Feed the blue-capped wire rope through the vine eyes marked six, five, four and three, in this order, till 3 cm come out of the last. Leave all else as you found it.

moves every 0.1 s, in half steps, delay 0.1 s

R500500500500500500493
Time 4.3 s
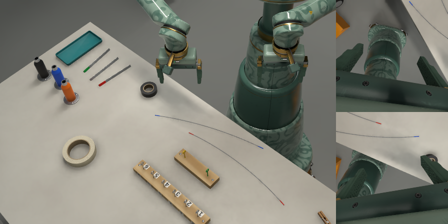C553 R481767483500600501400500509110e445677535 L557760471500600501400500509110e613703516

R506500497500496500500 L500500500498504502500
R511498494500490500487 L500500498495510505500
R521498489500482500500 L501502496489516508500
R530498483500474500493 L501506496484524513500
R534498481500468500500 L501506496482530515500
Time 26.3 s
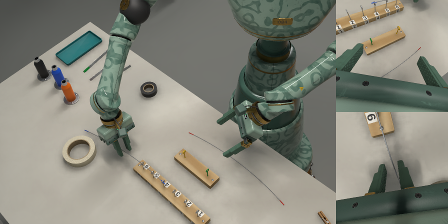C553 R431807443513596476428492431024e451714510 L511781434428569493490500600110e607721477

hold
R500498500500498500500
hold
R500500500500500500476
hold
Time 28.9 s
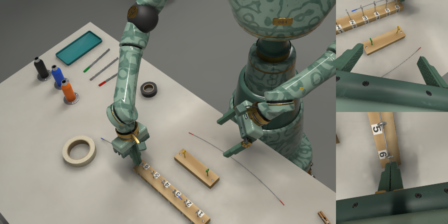C553 R443803431506598483432492427000e457713500 L511781434428569493490500600110e607721477

hold
R500500500500500500524
hold
hold
hold
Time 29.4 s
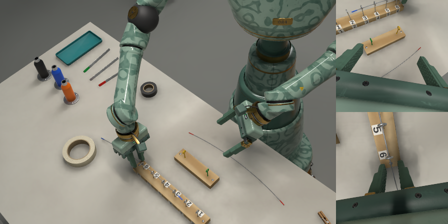C553 R443804431506598483432492427024e458713500 L511781434428569493490500600110e607721477

R500496502500500500517
R499486504
R499472506500500500517
R497456509e458478529
R494442513500500500518e450470534
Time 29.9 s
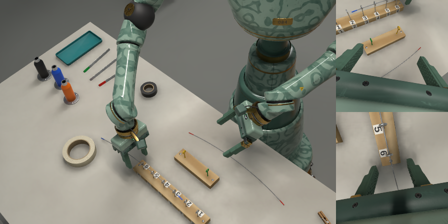C553 R443799431506598483432492427058e455712502 L511781434428569493490500600110e607721477

R490432518
R488428518500500500517
R488426518
R488428516502500498517
R490442514
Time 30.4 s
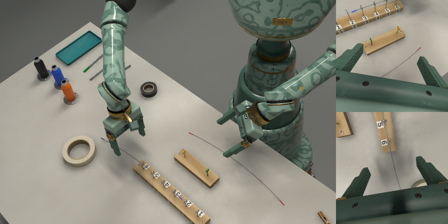C553 R440781436505598483432491428107e442703512 L511781434428569493490500600110e607721477

R493460509
R497478505
hold
hold
hold
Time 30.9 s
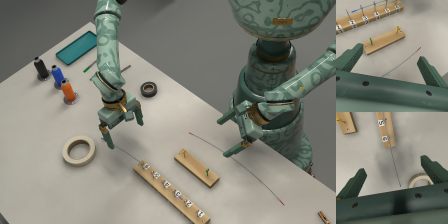C553 R439774437506598484432492427110e438698515 L511781434428569493490500600110e607721477

hold
hold
hold
hold
hold
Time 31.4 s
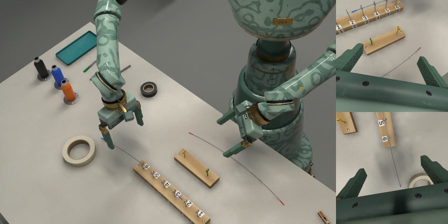C553 R439774437506598484432492427110e438698515 L511781434428569493490500600110e607721477

hold
